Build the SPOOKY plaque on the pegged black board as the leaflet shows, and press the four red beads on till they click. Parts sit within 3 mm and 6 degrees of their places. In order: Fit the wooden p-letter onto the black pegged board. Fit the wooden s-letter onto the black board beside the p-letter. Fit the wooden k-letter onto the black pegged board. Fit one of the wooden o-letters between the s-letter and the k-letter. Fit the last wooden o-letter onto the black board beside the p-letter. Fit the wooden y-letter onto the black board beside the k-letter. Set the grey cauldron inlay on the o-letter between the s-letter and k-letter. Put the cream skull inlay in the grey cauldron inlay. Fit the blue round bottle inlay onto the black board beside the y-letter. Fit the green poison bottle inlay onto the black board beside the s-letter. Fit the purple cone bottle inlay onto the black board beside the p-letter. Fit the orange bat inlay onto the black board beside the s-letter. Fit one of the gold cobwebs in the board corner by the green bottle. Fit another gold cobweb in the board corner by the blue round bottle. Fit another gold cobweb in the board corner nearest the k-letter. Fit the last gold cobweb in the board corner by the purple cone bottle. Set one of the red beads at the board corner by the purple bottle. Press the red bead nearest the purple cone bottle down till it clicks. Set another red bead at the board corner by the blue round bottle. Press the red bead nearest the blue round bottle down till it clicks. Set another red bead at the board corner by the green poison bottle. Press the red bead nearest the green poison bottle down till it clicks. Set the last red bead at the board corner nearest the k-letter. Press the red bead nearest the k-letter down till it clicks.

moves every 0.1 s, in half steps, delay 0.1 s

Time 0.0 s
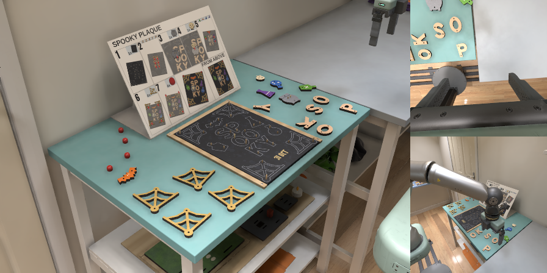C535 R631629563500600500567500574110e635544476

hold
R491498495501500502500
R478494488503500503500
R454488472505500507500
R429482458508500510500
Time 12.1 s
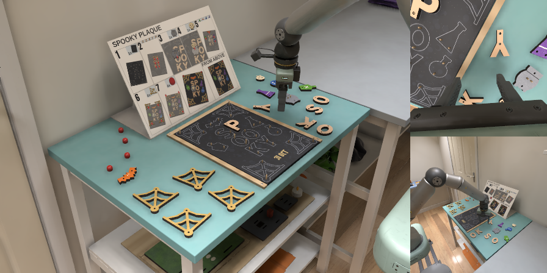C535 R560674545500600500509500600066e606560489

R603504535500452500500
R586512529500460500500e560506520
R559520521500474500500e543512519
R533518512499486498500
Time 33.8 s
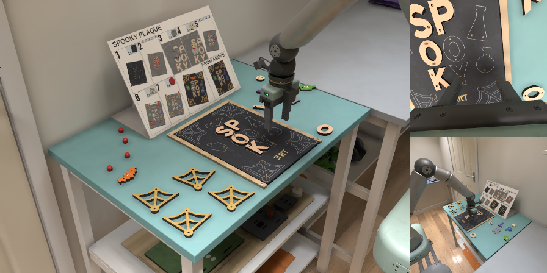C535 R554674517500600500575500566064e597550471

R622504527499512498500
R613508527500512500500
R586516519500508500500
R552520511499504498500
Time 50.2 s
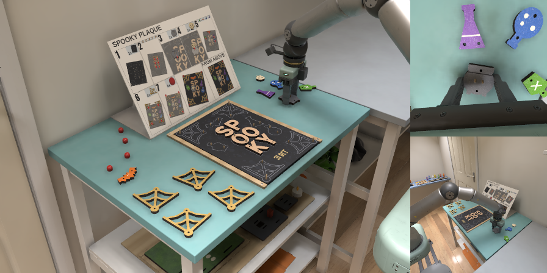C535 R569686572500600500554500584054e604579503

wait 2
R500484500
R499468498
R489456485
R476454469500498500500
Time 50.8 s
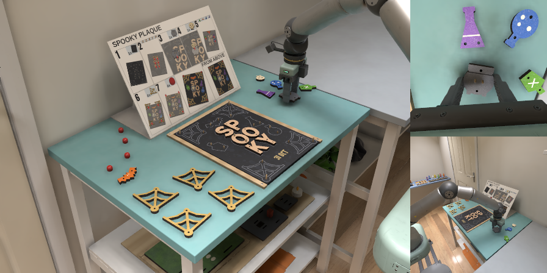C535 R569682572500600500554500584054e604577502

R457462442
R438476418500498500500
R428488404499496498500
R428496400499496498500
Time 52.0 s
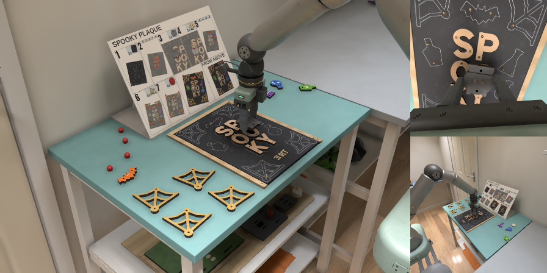C535 R528675516500600500548500588054e585560473

R486518482
hold
R500500500
hold
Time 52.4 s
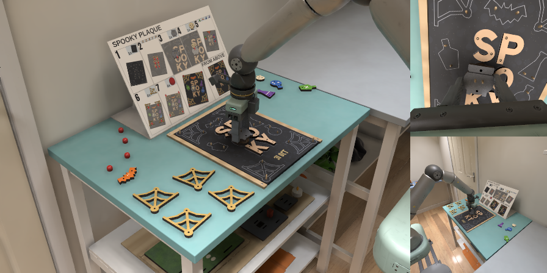C535 R524679510500600500547500588054e581561472

hold
R500502500
R500504500
R500508500
R500512500
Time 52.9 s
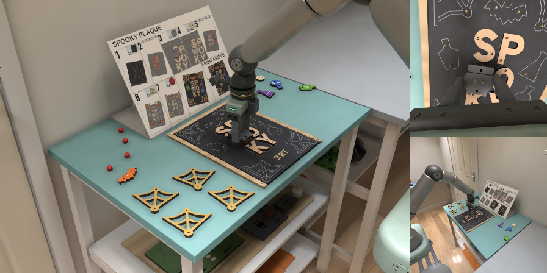C535 R524679510500600500547500588054e581561472

R500512500
R500510500
hold
hold
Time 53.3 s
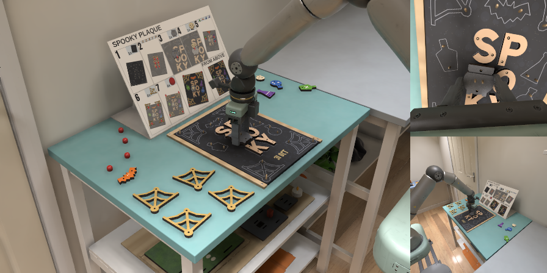C535 R524682510500600500547500588054e580563472

hold
R500500500500500500511
hold
hold
hold
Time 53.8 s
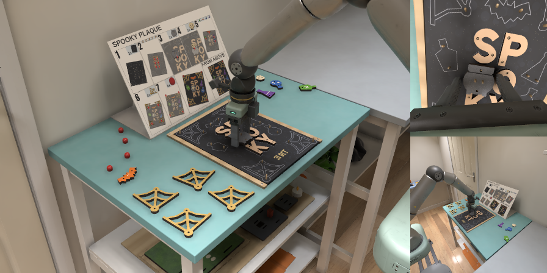C535 R524682510500600500547500588065e580563472

R500494500
R500480500
R500470504500496500500
R496470512499484498500
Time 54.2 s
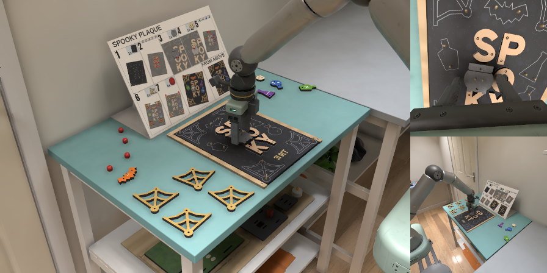C535 R524679510500600500547500588065e581562472

R490474528498466496500
R485482547498444496500
R482492561498426494478
R479498569500418494500
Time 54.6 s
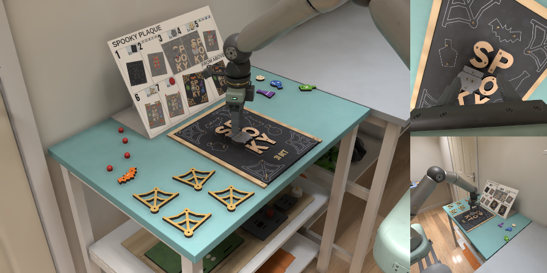C535 R522674518503600500515500599065e583563475

R477500570502416495500
R481500569502418495500
R483500559502428495500
R487500542503448497500
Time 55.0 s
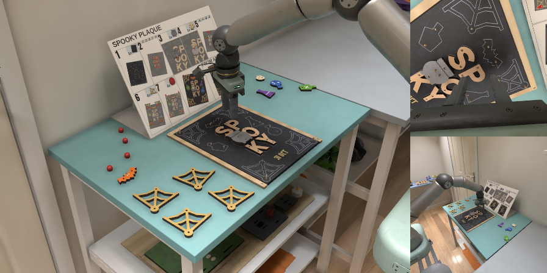C535 R517673533507600503454500589043e581574485

R492498523502470499500
R498498510502488499500
R499500503
R499502498500500500500
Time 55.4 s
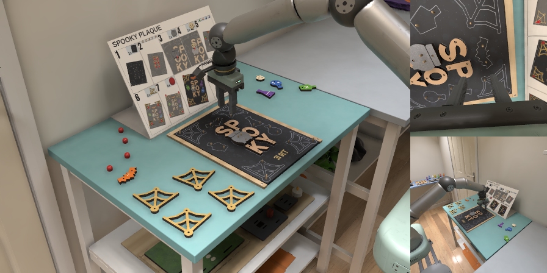C535 R516673538507600506437500578043e580578488

R500500500
R500500500
B500498500
B500490500
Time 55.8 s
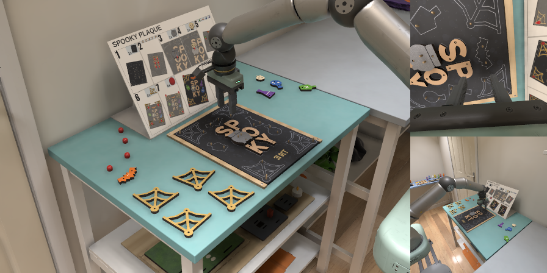C535 R515673538507600506437500578043e580579488

B500478500
B500465500
B499454500
B499446500
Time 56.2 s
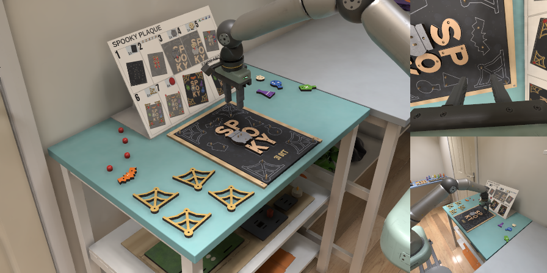C535 R523673546507600506437500578043e586578495

B500441500
B500439500
B500439500
B499443500
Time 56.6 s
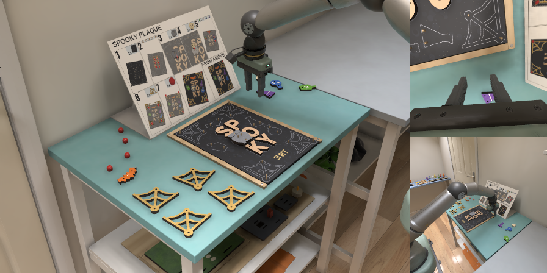C535 R541673565507600506437500578043e604579514

B499450500
B500459500
B500470500
B500482500
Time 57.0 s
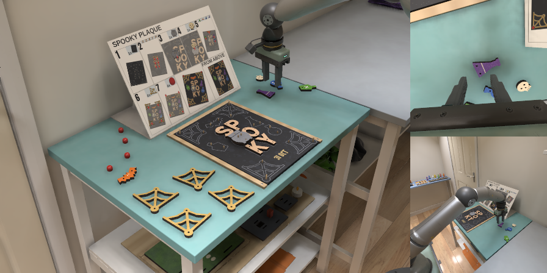C535 R556673581507600506437500578043e620578530

hold
hold
R495500509502488499500 B500500500
R492500523502472499500
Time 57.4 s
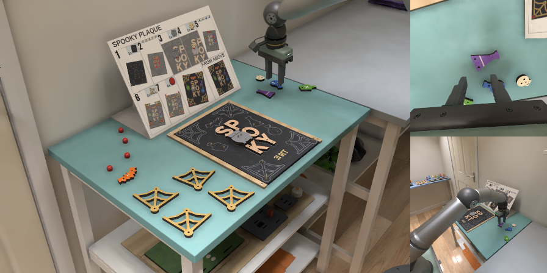C535 R557673583507600506436500577043e623578534

R487500542501450497500
R480498556505430496500
R477502564506420498500
R478502567506416500500
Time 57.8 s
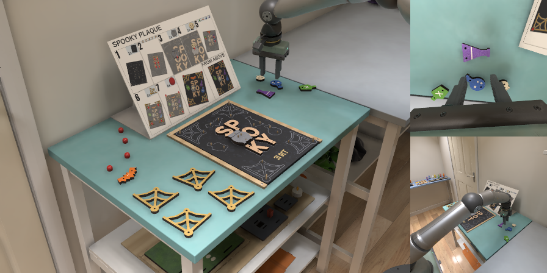C535 R554673593506599511410500543043e622585537

R478504567506416500500
R478508561506422500500
R482516546507442501500
R489520531505464502500
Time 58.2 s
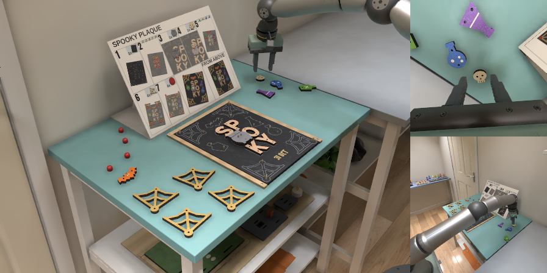C535 R549675607498599516401500484043e621597543

R495512515503482501500
hold
hold
R499500498
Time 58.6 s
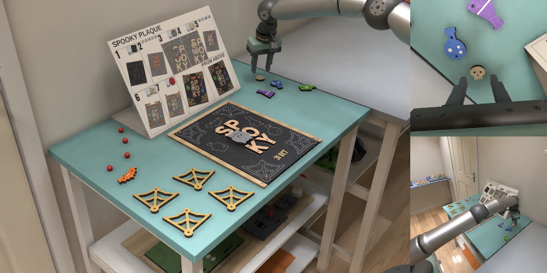C535 R548677610495598517404500472043e620602544

R500504500
R501512502500504500500
R501524502500506500500
R500532500
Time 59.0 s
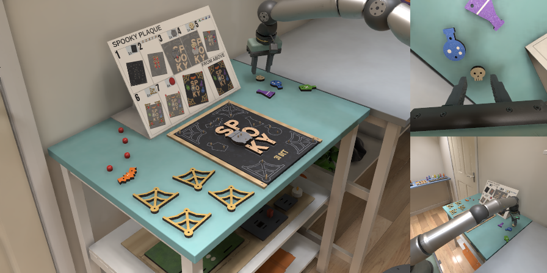C535 R548679610495598517403500474043e620602544

R502534499
R503524501
R501514502
hold
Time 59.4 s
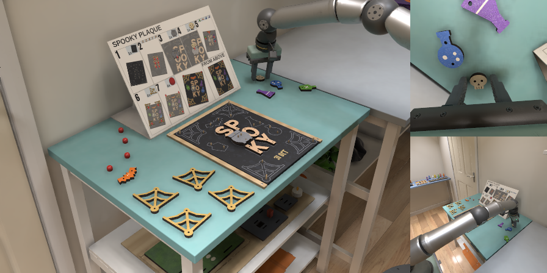C535 R549685610496598517403500475043e620605545

hold
R500500500500500500480
hold
hold
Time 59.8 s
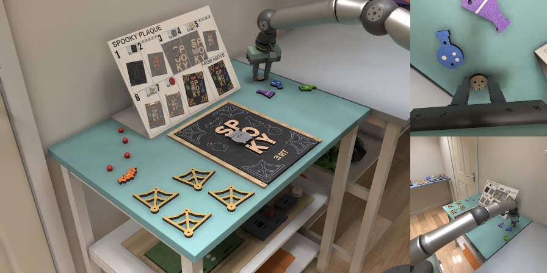C535 R549685610496598518403500475031e620606545

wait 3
R500484500
R498468496500502500500
R496456484500512500500
R491454467500524500500
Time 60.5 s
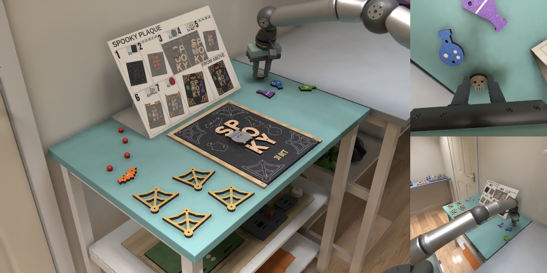C535 R549682610496598518403500475031e620604545

R486462439500544500500
R479474413500564500500
R474488400499574498500
R474496396499576498500
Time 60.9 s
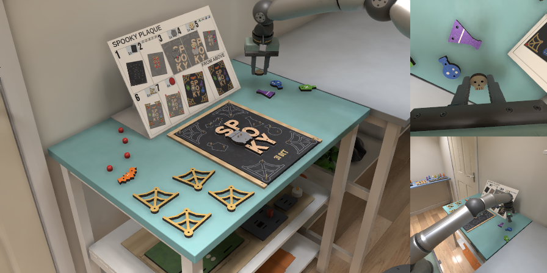C535 R545674597501598518400499508031e617592538

R473500394500578500500
R473498394500580500500
R472500395498580501500
R472500397497578499500
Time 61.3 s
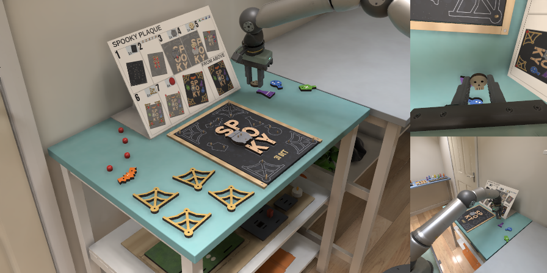C535 R539673574511598515422499563031e609587526

R474502396499578498500
R473502394500578500500
R473500394500578500500
R472500395500578500500
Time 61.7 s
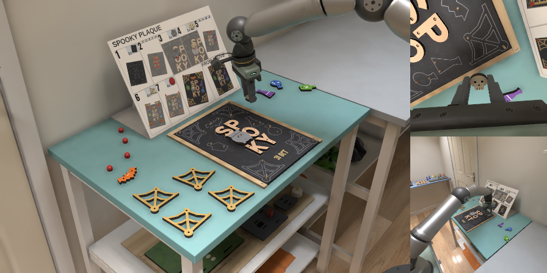C535 R533673550517598505472500596031e603586516

R472500397500578500500
R474498396498578501500e488490466
R475502398498576501500
R477508408500570500500
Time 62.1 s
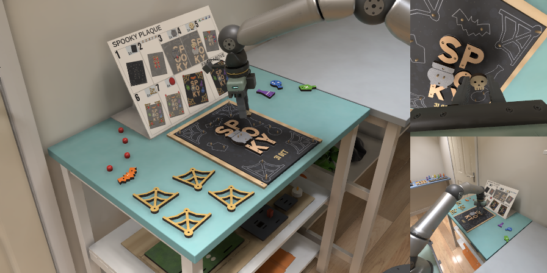C535 R528673527517598495531500595031e599584506

R482512430500552500500
R487514458498534501500
R494510481498516501500
R500504494500504500500
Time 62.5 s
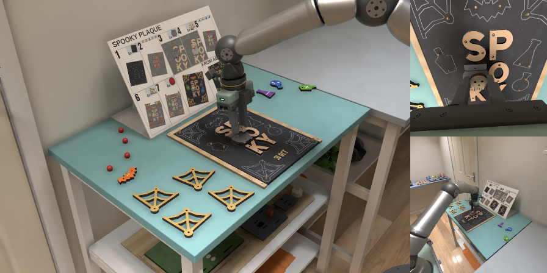C535 R523676511514598488567500574031e597583500

hold
hold
R501502502
R501504502
R500510500
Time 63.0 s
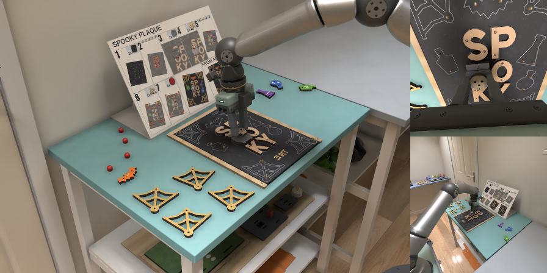C535 R523676510513598488568500573031e597583499

R500512500
R500512500
R500510500
hold
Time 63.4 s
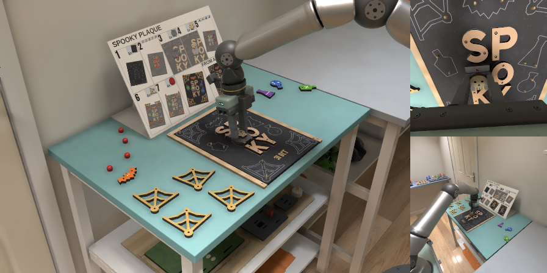C535 R523678510513598488568500573031e596584500

hold
R500502500500500500510
R500502500500500500506
R500498500
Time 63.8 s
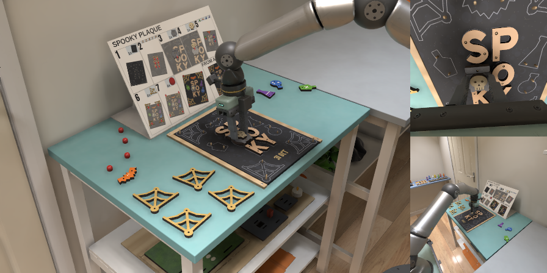C535 R523679510513598488568500573041e596584500

R500484500
R501472502
R506474515501494502500
R514484533501488502500
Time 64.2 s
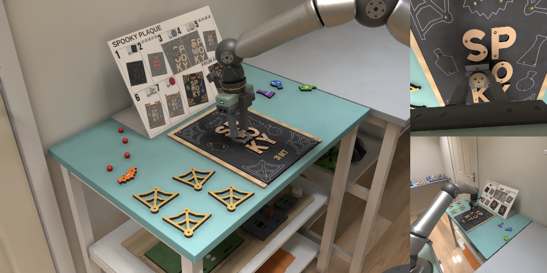C535 R524676510513598488568500573037e597582499

R528492562503480501500
R538496586503470503532
R543498599502466506500
R545500603502464506500
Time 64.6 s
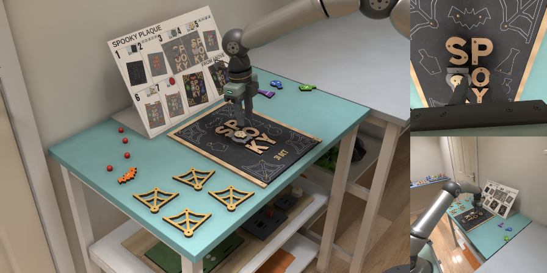C535 R529674523513599491556500583051e601579505

R545500605504462505500
R545500605502464506500
R547500604502464506500
R545500605502464506500
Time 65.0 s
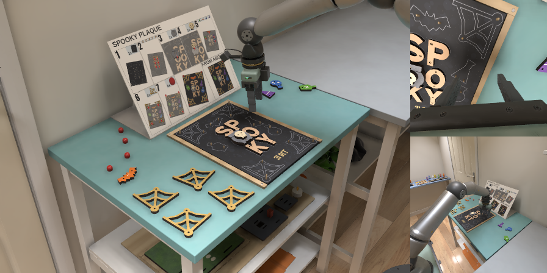C535 R539674547510599496530501595069e608577516

R545498603500464506500
R545500605500464506500
R545500605500464506500
R547502602500464506500
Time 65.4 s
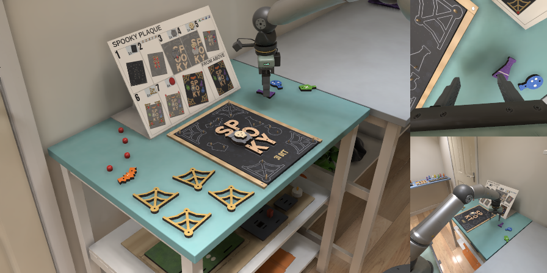C535 R549673570506600499503501600069e616578527

R546506600500464506500
R541508593500468506500
R529516570500476504500
R518520543499484503500
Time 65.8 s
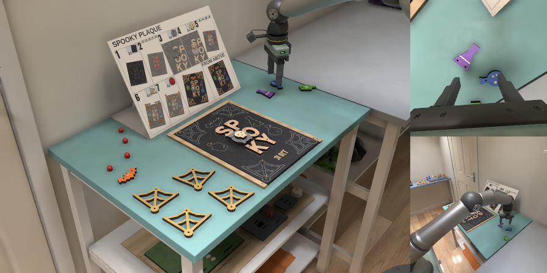C535 R559675592501600500476500597069e624584539

R508514518
hold
hold
R503512501
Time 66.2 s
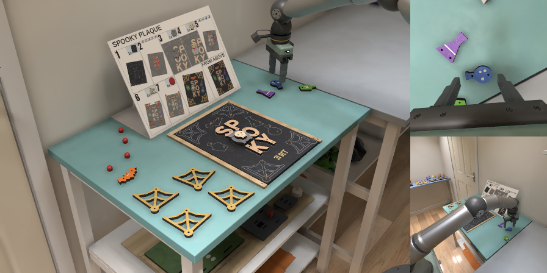C535 R562677598500600499469501595069e625588542

R505526502
R503532501
R500532500
R500524500503500501500
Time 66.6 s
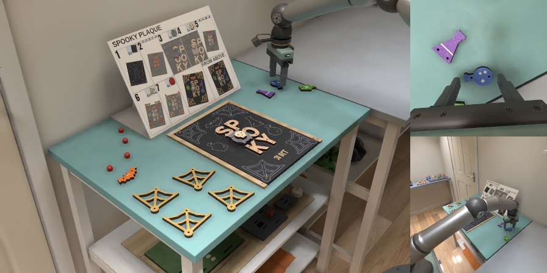C535 R562682598500600500469501595069e625590543

R500514500
R500504500500500500500
hold
hold
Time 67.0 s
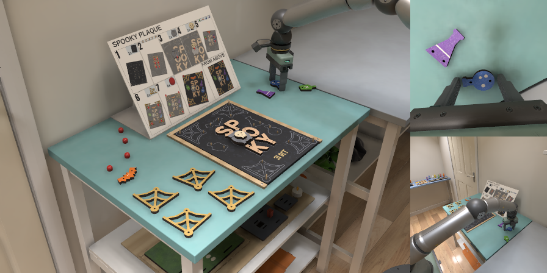C535 R562686598500600500469500595069e625591543

R500500500500500500480
hold
hold
hold
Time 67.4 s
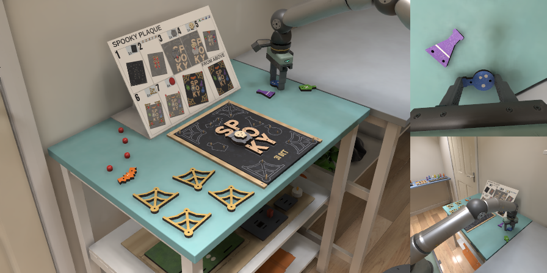C535 R562686598500600500469500595057e625591543

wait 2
R499484498
R499468498500502500500
R498456490500512500500
R495454478500524500500
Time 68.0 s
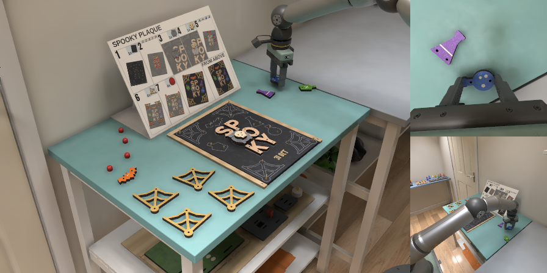C535 R562681598500600500471500596057e625589543

R493462457500544500500
R492476443500564500500
R488488436500574500500
R487496432500578500500
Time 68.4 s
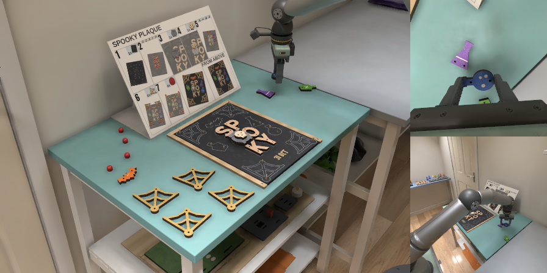C535 R560674588500600501510499600057e624579536

R488500429497578499500
R488500429497578499500
R487500432500578500500
R486498430500578500500e485472452
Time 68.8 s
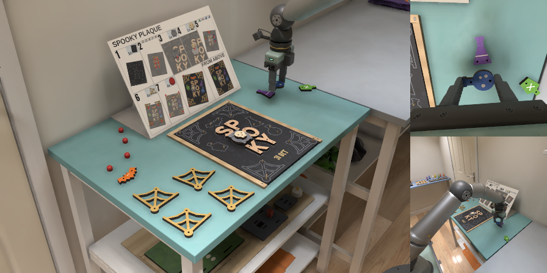C535 R558674572500600500565500576057e620571525

R488498429500578500500e485474452
R489500431500578500500
R488500429500578500500
R488500429499578498500
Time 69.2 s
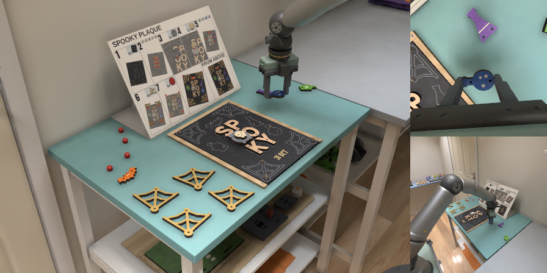C535 R555674556500600500597500526057e616565514

R487500432499578498500
R487502432500578500500
R486500430500578500500
R488500429500578500500
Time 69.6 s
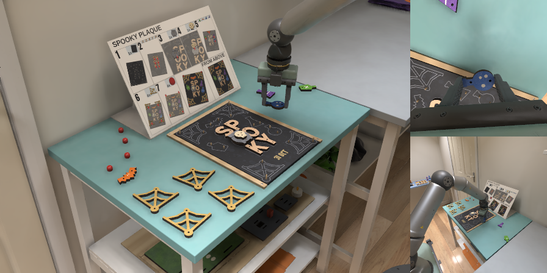C535 R552674541500600500594500466057e612562501

R490508433500576500500
R490516439500570500500
R490528454500552500500
R495536472500532500500
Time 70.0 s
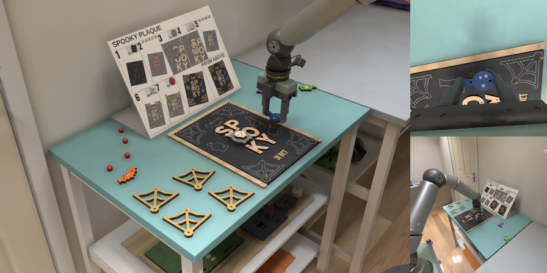C535 R550676527500600500562500422057e609561489

R499524487500516500500
R500506496
R500500500
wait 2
R500502500
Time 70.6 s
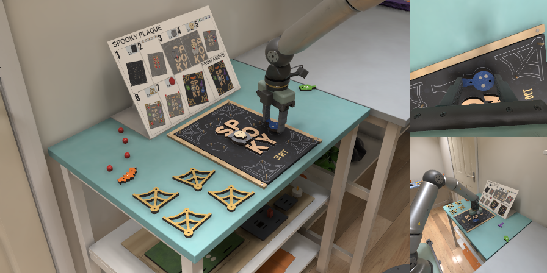C535 R549680524500600499554499416057e606563486

R498506501
R498510501
R500512500
R500510500
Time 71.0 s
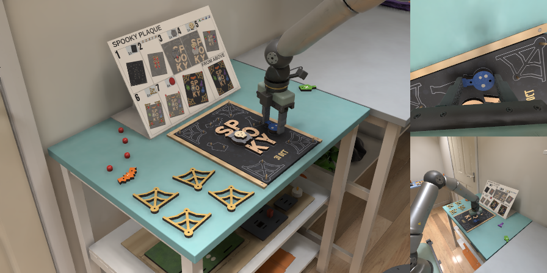C535 R549682524500600499554499416057e606564486

R500508500
R500506500
R500502500
hold
hold
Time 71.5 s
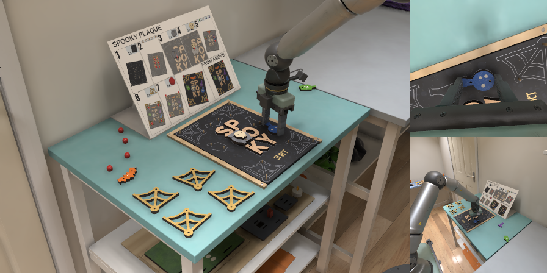C535 R549683524500600500554500416057e605565486

R500502500500502500510
R500502500500502500509
R500502500500500500500
hold
R500490500
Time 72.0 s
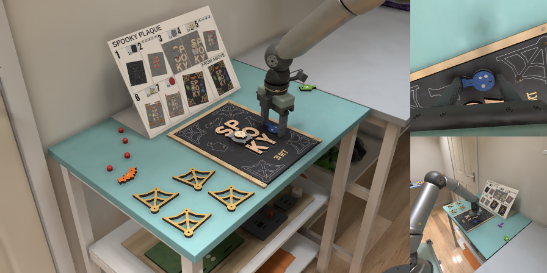C535 R549684524500600500553500415066e605565486

R500476500
R506466508500496500500
R514464524500488500500
R530468551500476500500
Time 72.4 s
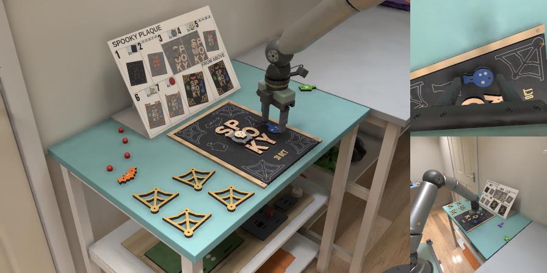C535 R549679525500600500554500416066e607562486

R546476579500462500500
R557486600500452500503
R561496607500446500500
R564500608500446500500
